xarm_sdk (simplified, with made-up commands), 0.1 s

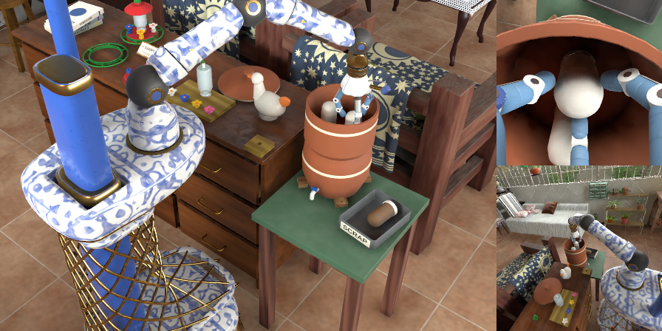R 577 -313 301, 1 -5 -100, -96 26 -2, 50, tips 0 -34 146, 29 15 146, -29 17 146. Base. Camera -713 -1103 1412, 54 52 -66, 68 -73 -1
arm.set_servo_cartesian([577.3, -313.3, 301.0, -178.8, -2.7, -105.3])
arm.set_gripper_position(302)
arm.move_thumb(0.0, -34.1, 146.3)
arm.move_index(28.8, 14.7, 146.2)
arm.move_middle(-28.6, 16.9, 146.4)
base.move(0.0, 0.0, 0.0)

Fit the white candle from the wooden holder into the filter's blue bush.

arm.set_servo_cartesian([577.5, -313.3, 302.7, -179.9, -2.8, -78.2])
arm.set_gripper_position(312)
arm.move_index(29.8, 16.7, 146.2)
arm.move_middle(-29.3, 16.6, 146.4)
base.move(-0.1, 0.1, 0.0)
